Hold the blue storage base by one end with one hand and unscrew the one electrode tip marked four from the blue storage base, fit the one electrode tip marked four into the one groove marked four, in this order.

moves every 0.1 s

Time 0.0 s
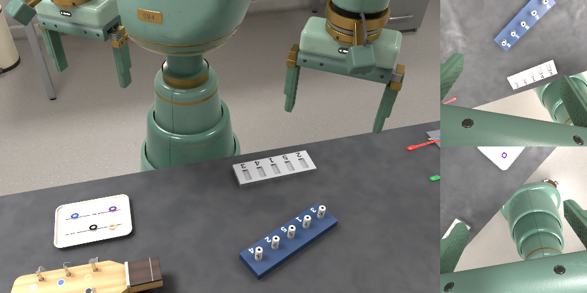C544 R444596391500600500407500537110e384526430 L532592362500600500407500538110e577503408

hold
R500501501 L500501500
R500506501e501502499 L500506500e497502499
R500512500e501506498 L499512500e495505498
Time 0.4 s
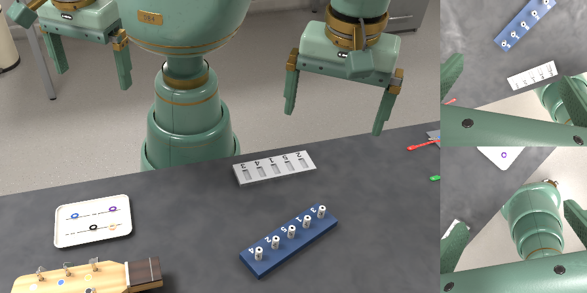C544 R444599392500600501407500538110e384527430 L532595362500600500407500538110e576504408

R500517499e500511497 L499517500e496511498
R500521500e500515496 L500521500e497515497
R500525501e500518496 L500525501e497518496
R500522500e499517496 L500522500e498518497
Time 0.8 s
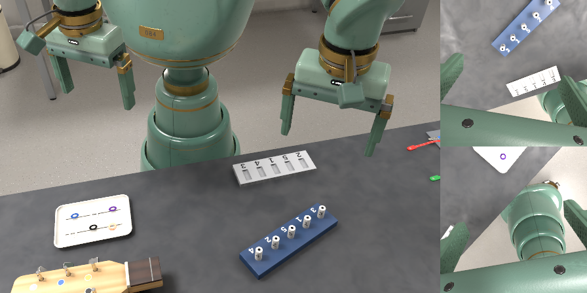C544 R444609391500600501407500537110e384533428 L532605362500600500407500538110e574510406

R500521500e499518496 L500521500e498518497
R499519501e498517496 L500519501e499517498
R499518501e498516496 L500517501e499517499
R500520500e498518495 L500520501e499519498
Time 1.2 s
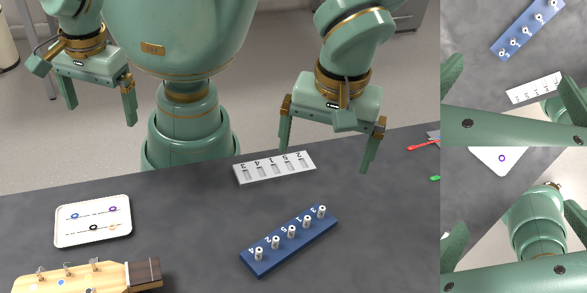C544 R443617391500600501407500537110e384540427 L532613362500600500407500538110e574518406

R500522500501500500500e498520495 L499521500e499520497
R500519500e498518495 L500519500501500500500e499519497
R500518501e498517495 L500519500e499518497
R501518501e498517495 L500518501e499517498
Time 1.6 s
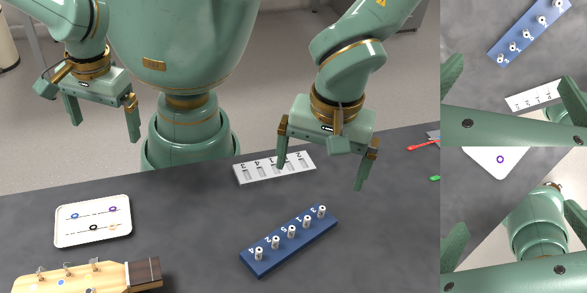C544 R444627391500600501407499537110e383549424 L532622362500600501407500538110e574526405

R500519500e497517495 L500518501e500517499
R500520500e497517495 L500519500e500518498
R500519501e497517495 L499519500e499517498
R500518501e497517494 L499519501e499517498
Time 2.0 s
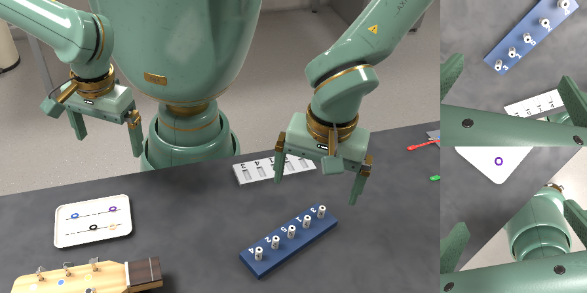C544 R444635391500600501407499538110e382556422 L532631362500600501407500537110e574534404

R500518500e497517494 L500518501e499517499
R500518500e497516494 L501517500e499516500
R500515501499500500500e497514494 L500515500e499515501
R500509501e498509496 L500510501499500500500e499510502
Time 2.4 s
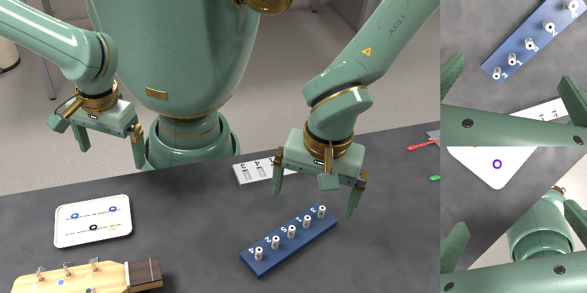C544 R444643391500600501407500537110e381564419 L532638362500600501407500537110e573541404

R500503501e501502498
hold
hold
hold
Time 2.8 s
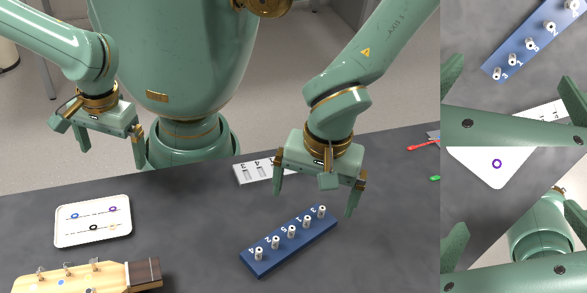C544 R444643391500600501407500538110e381564419 L532638362500600500407500537110e573542404

hold
R504500499500504500460 L503502503498504502478
R509499497500509500460 L507504507495507504500
R514499496500513500460 L511506510493509505500
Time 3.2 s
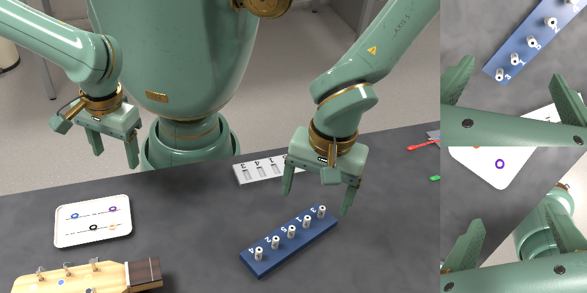C544 R446642390500600501411500546060e382564418 L535640364496600495410498544088e577544408

R517500495500515500460 L513507511491512506500
R517500494499516500464 L512507512491513507500
R517499494499516500500 L512507512491512507500
R517499494500516500500 L512507512491512507500
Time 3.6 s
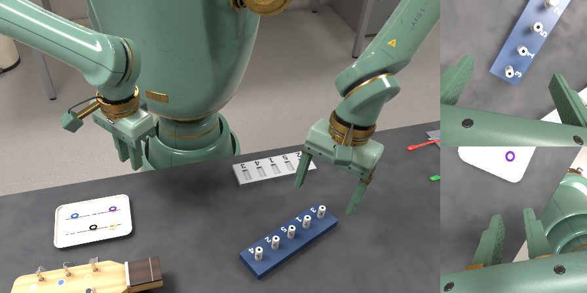C544 R454642387500600500425499566024e389566416 L540643369483597483420496560088e585546421

R518500494500516500500 L512507512491513507500
R518500494499516499500 L512508511491513507500
R517499494499515499500 L510508510491512507500
R515499495500514500500 L508508509492511506500
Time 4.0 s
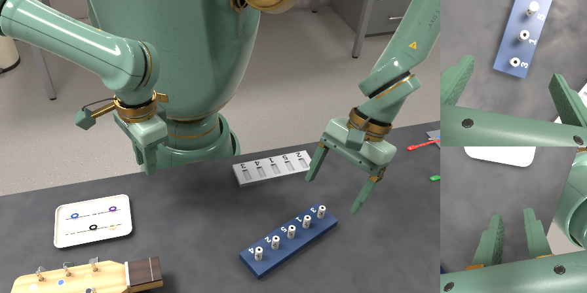C544 R461642385500600500443500582024e397568414 L544646373468591474433497574088e589547432

R514500496500513500500 L508507508493510505500
R511500496499510500500 L506506506494508504500
R507500497499507500500 L504504504496506503500
R503500499
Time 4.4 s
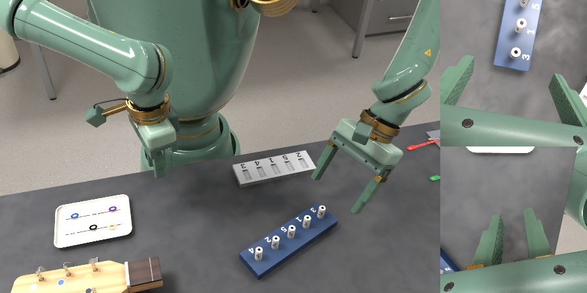C544 R466642383500600500455500589024e402569413 L546649375460587471441500581088e592553439

R501500500500501500500 L500500501499501500500
hold
hold
R500499500500520499500 L497507499500500500490
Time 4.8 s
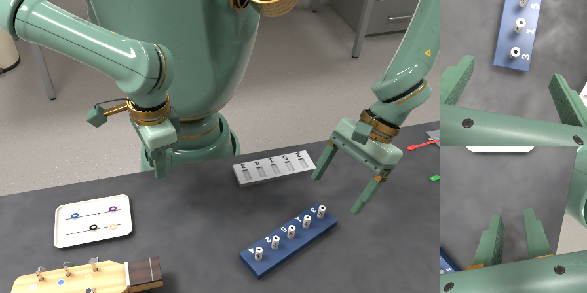C544 R466642383500600500459500591024e403569413 L546649375460587470441501581088e592553440

R500499500500540499500 L494516496
R499500500500546500500 L491523494500499500500
R499500500500547500500e498508499 L490526493500498500500
R500499501500547500500 L492522495
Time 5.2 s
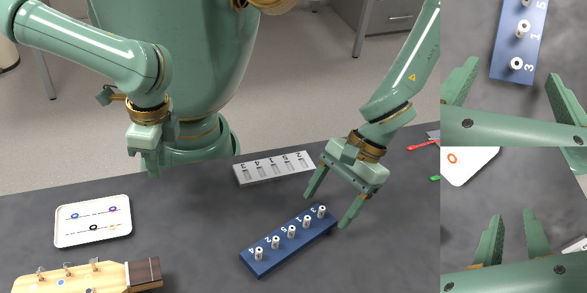C544 R466642383500600500528500596024e401571413 L542659372460587470440500580078e592558430

R500500501500544500500 L495514496
R500500501500527500500 L497506499
R500500501500509500500 L499501500
L500499500500500500500
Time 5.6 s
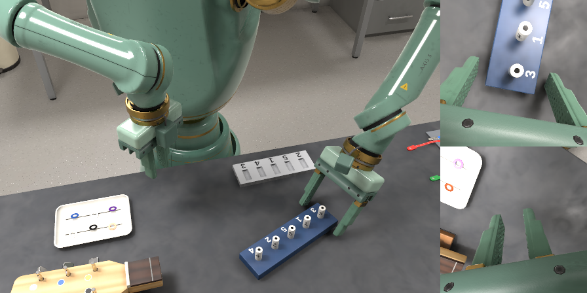C544 R466642383500600500558500582024e401573413 L541662372460587470440500580078e592561426

hold
hold
L500499501500500500460
L500499501500500500460
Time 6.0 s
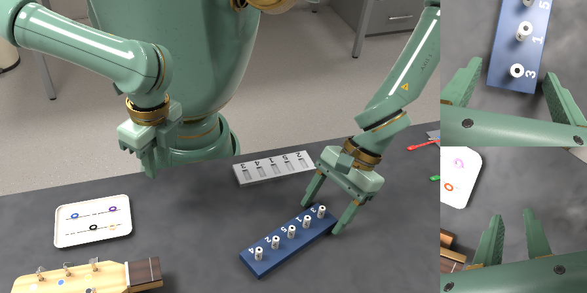C544 R466642383500600500557500582024e401573413 L541662372460587470440500580056e592561426

L500500500500500500460
L500500500500500500490
R500499500500504500500 L499500501500501500490
R500499500500520500500 L494500501500503500490
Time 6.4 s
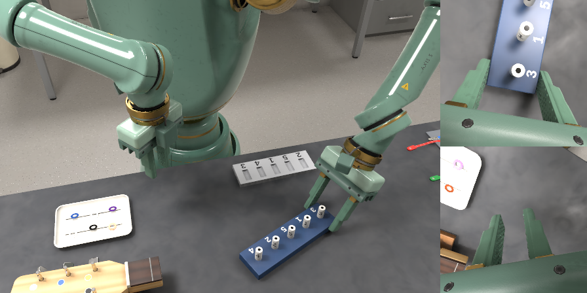C544 R466642383500600500563500578024e401573413 L541662372460587470440500580054e592560426

R500500500500537500500 L488500502500507500500
R499500500500545500500 L479500503500513500500
R499500500500546500500 L471499505500516501500
R499499501500546500500e498510500 L470499505500516501500
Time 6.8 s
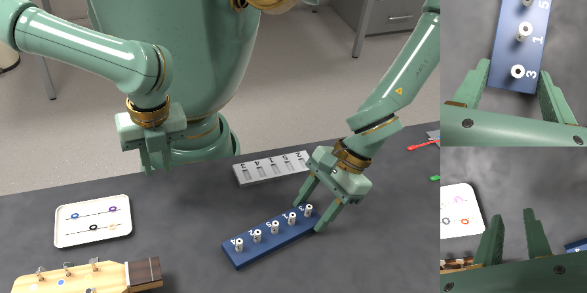C544 R466642383500600500598500522024e401575413 L534662372456587477454500589054e592563424

R500499501500546500500 L473499505500515501500
R500500501499546500500 L474499505500515501500
R499500501499546500500 L474499505500516501500
R499499501500547499500 L473499504500516501500
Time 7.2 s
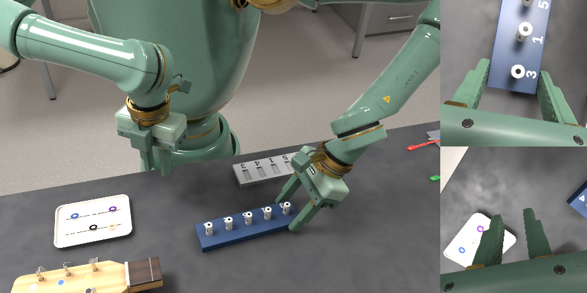C544 R466642383500600500588500453024e400579413 L525662374453587487474500596054e592569420

R499500500500547499500 L474499504500515501500
R499500500500546500500 L471499505500515502500
R499499501500546500500 L469499506501516502500
R499499501500546500500 L469499507501518502500
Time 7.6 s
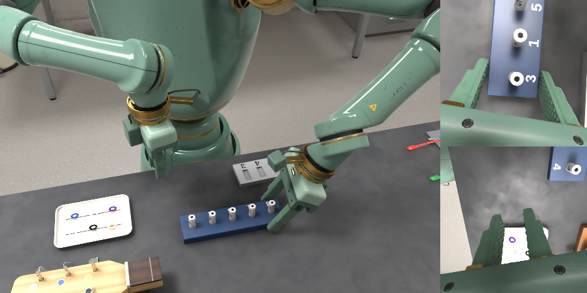C544 R466642383500600500536500407024e400583413 L516662375452587496492500600058e591576415

R499500501500546500500e501514501 L470499507501517502490
R499500501500546499500 L472499506500516502490
R499500501500546499500 L475498506500514502490
R499500500500546500500 L479498505500512502500
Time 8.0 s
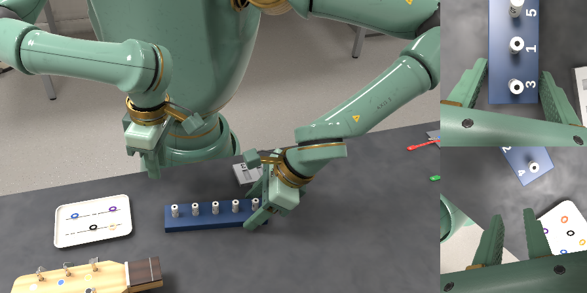C544 R466643383500600500467500406024e400589413 L507662376451587505511500599060e588584410

R499499500500543500500 L484498505500509502500
R499499501500527500500 L489499505501506501500
hold
hold
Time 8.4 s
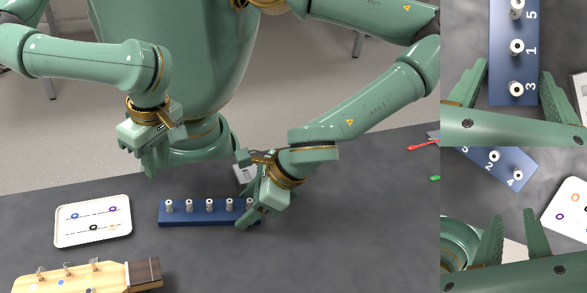C544 R466642383500600500438500421024e400591414 L504662376451587507515500599060e587587408

hold
R500499501500500500500 L497498503
hold
R501503498 L498498503501501501510
R503508494 L500498503501498501500
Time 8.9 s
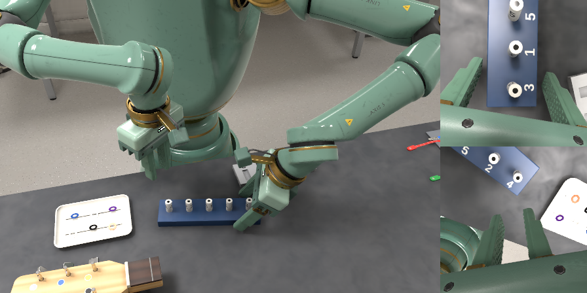C544 R466643382500600500438500421024e401591414 L504662377451587507515500599070e587587408

R507514489 L505499501500494501500
R510519484 L508500500500490501500
R509519485 L508500500501490500500
R506514489 L506499501501493500500
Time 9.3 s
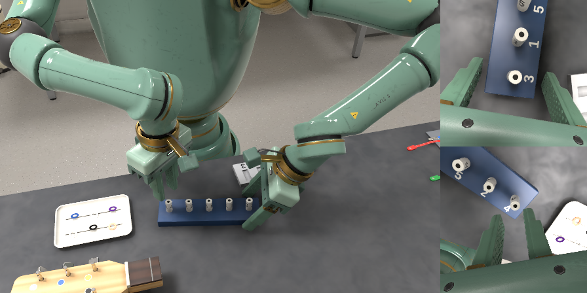C544 R470651376500600501438500421024e408595414 L507662376449586501501499600070e589583411

R503507494 L503499501500496500500
R501502498
hold
hold
R500504500 L500500499500500500460
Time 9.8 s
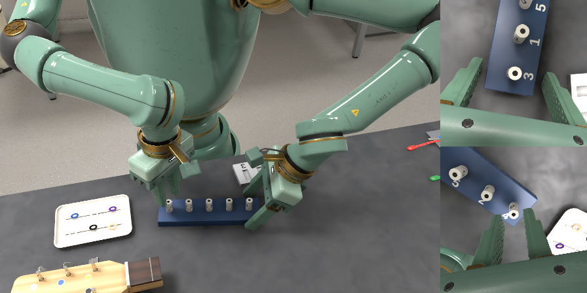C544 R470652375500600500438500421024e410596414 L508662377449586500499499600070e589582412

R501508500500500499500 L500500498500500500460
R501511500 L500499499500500500460
R500513500 L500499500500500500490
R500511500 L500499500500500500490
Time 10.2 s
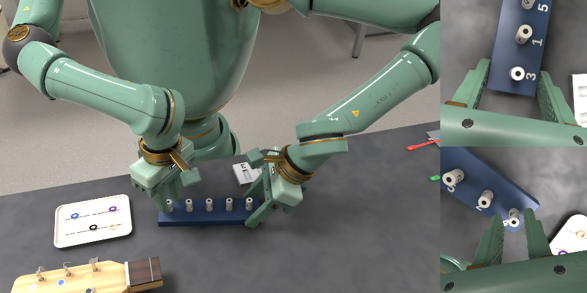C544 R471657375501600500438501421024e410599415 L508662376449586500499499600054e589582411

R500507500 L500499500500500500490
hold
hold
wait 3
R500500501500500500476
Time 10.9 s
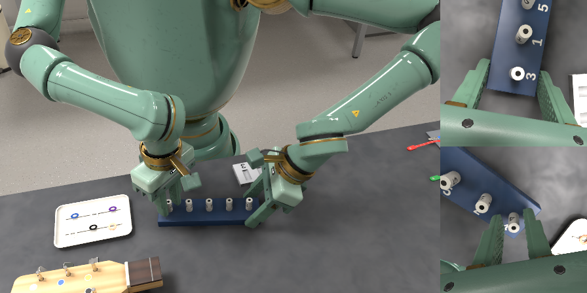C544 R471659375501600500438500421024e410600415 L508662376449586500498499600054e589582411

hold
hold
hold
R499500501500488500500
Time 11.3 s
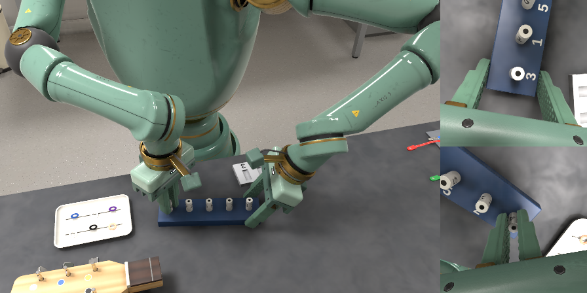C544 R471659375501600500438500421011e410600415 L508662376449586500498499600054e589582411

R499500501500467500500
R499500501500453500500
R499500501499449501500
R500500501499449501500
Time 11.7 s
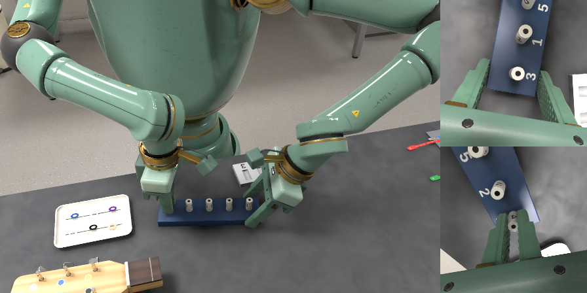C544 R470659375500600500496500400011e410596414 L508662376449586500498499600054e589582411

R500500501500448500500
R500500501500448500500
R500500501500448501500
R500500501500449501500
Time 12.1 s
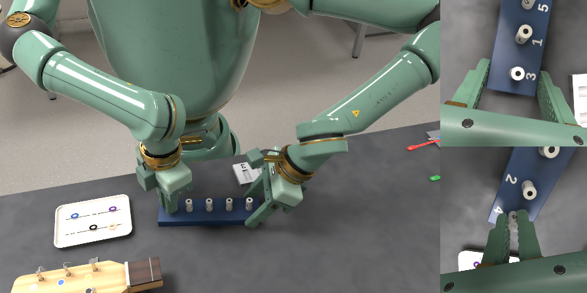C544 R470659375500600500568500427011e410591414 L508662376449586500498499600054e589582411

R500500501500449500500
R500500501500448500500e500496499
R500500501500448501500
R500500501500448500500
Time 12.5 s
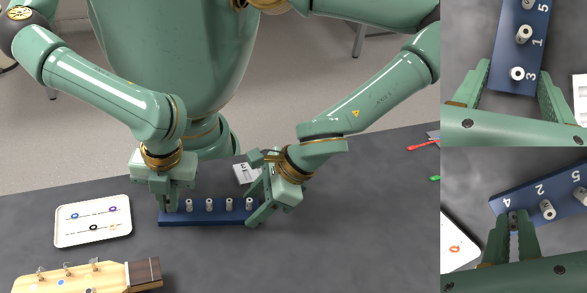C544 R470659375500600500600500497011e411589413 L508662376449586500498499600054e589582411

R500500501500448500500
R499500501500449500500
R499500501500449500500
R499500501499448501500
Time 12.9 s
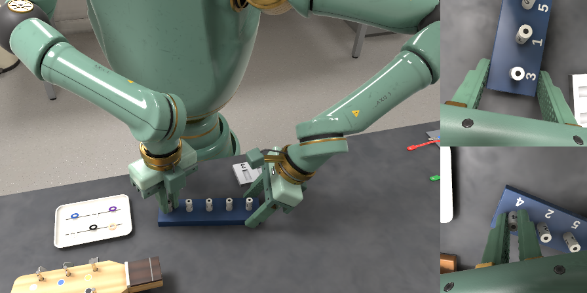C544 R470659375500600500573500569011e411586413 L508662376449586500498499600054e589582411

R499500501499448501500
R500500501500449501500
R500500501500449501500
R500500501500448500500
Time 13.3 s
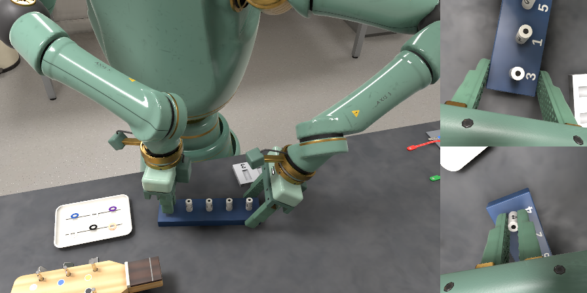C544 R470659375500600499503501600011e412583413 L508662376449586500498499600054e589582411

R500500501500448500500
R499500501500448501500
R499500501500448501500 L499499500
R500500501500449500500
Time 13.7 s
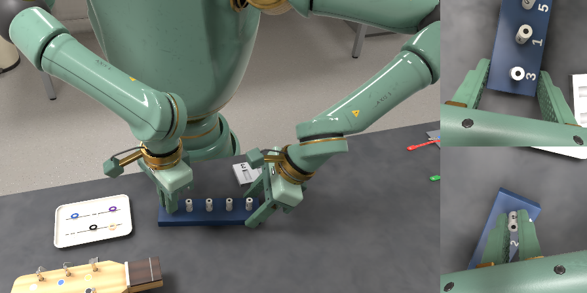C544 R470659375500600500430500572011e413581413 L508662376449586500498499600054e589582411

R500500501500449500500
R500500501500448501500
R500500501500448501500
R500500501500460500500
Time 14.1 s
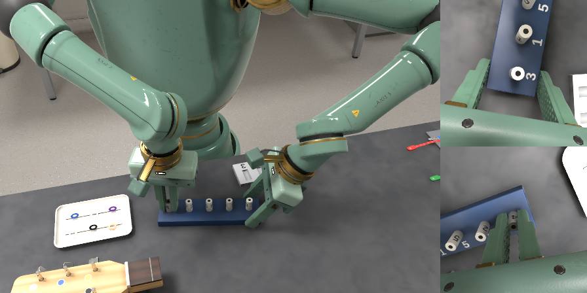C544 R470659375500600500400500501011e413579413 L508662376449586500498499600054e589582411

R500500501500481500500
hold
hold
R500500501500500500510
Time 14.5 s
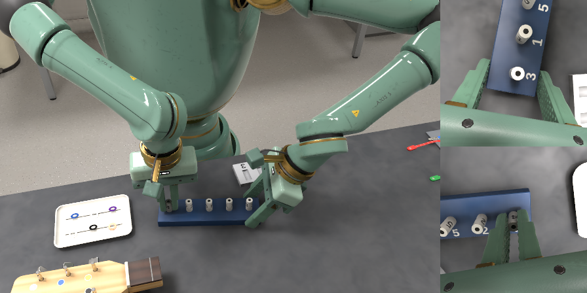C544 R470659375500600499401500484011e413579413 L508662376449586500498499600054e589582411

hold
hold
R499499500500501500500
R499499500500504500500
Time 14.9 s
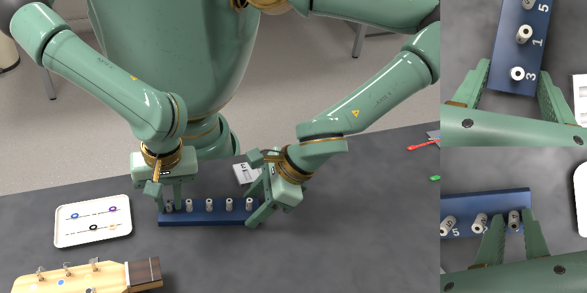C544 R470659375500600500401500484021e413579413 L508662376449586500498499600054e589582411

R499499500500522500500e498505500
R500499500500541500500
R500500500500549499500
R500500500500550499500
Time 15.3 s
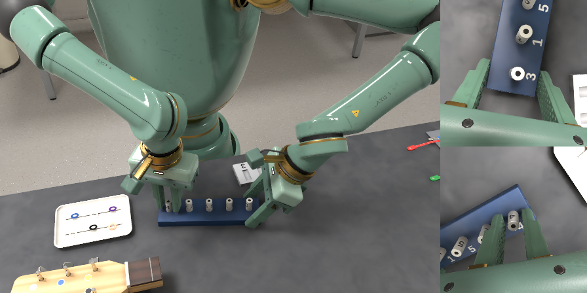C544 R470659375500600500406500535021e413580413 L508662376449586500498499600054e589582411

R499500500500550500500
R500499501500550500500
R500499501500550499500
R500500501500550499500
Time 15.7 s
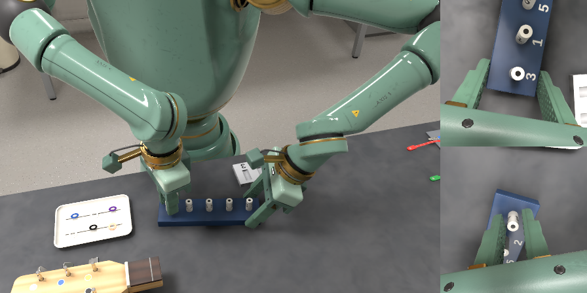C544 R470659375500600500457500590021e412582413 L508662376449586500498499600054e589582411

R500500501500550500500
R500499500500550500500
R500499500500551500500
R499500500500551500500e497508500
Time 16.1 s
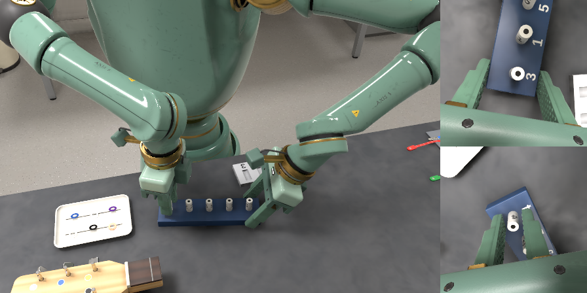C544 R470659375500600500532500595021e412583413 L508662376449586499498499600054e589582411

R499500500499550500500
R500499500499550500500
R500499501500550500500
R500500501500550499500
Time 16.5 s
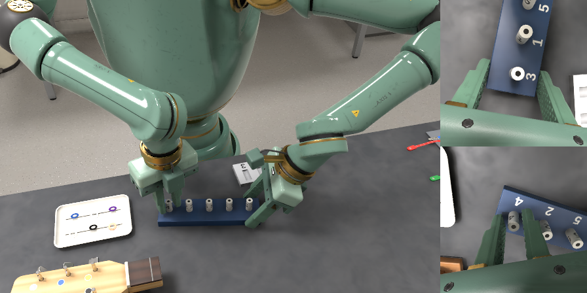C544 R470659375500600500589500546021e411586413 L508662376449586499498499600054e589582411

R499500501500550499500
R500499501500550500500
R500500500500550500500
R500500500500550500500e499510502
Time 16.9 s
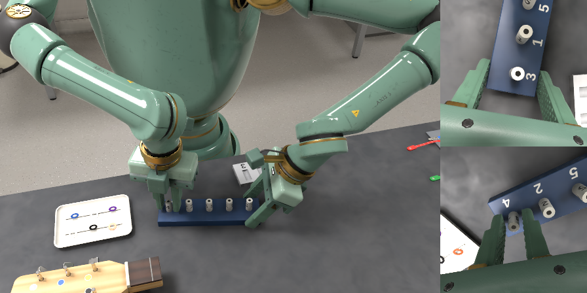C544 R470659375500600500596500472021e410589413 L508662376449586499498500600054e589582411

R499499501500551500500
R499500501500551500500
R500500501500550500500
R500499500500550500500
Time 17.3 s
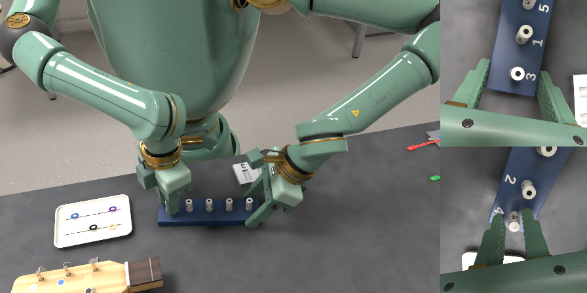C544 R470659375500600500549500413021e410593414 L508662376449586499498499600054e589582411

R500500500500550500500
R500500500500550499500
R500499501500550499500
R499499501500547500500
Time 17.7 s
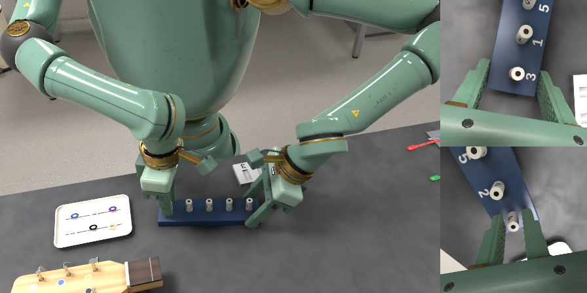C544 R470659375500600500474500403021e410596414 L508662376449586499498499600054e589582411

R500500500500529500500
R500500501
hold
hold
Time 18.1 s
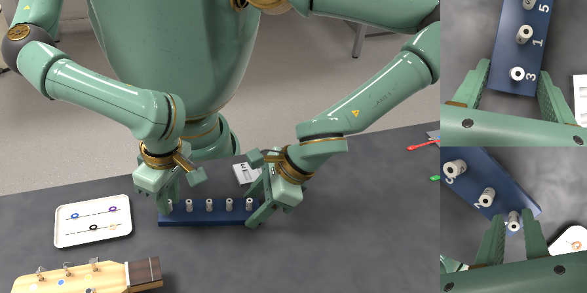C544 R470659375500600500451500413021e410598415 L508662376449586499498500600054e589582411

hold
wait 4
R500499501500500500479
hold
hold
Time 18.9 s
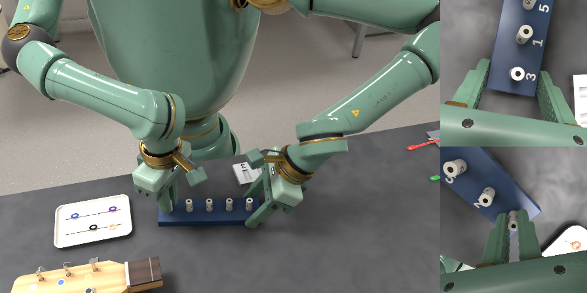C544 R470659375500600500451500413011e410598415 L508662376449586499498499600054e589582411

hold
R500499501500489500500
R500499500500468500500e500497499
R500499500500454501500
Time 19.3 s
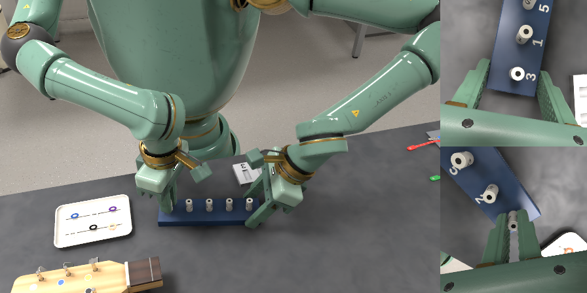C544 R470659375500600500472500404011e410597414 L508662376449586499498499600054e589582411

R500499500499450501500
R500499500499450500500
R500499501500450500500
R500499501500450500500
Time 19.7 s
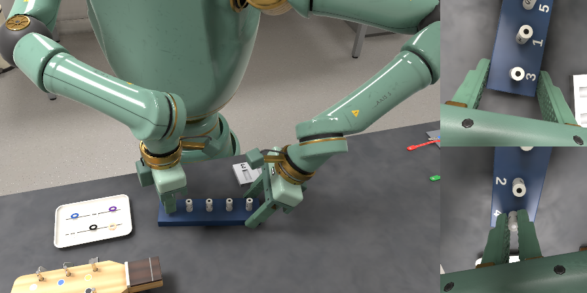C544 R470659375500600500546500411011e410593414 L508662376449586499498499600054e589582411

R500499501500449500500
R500499501500449500500
R500499501500450501500
R500499501499450501500
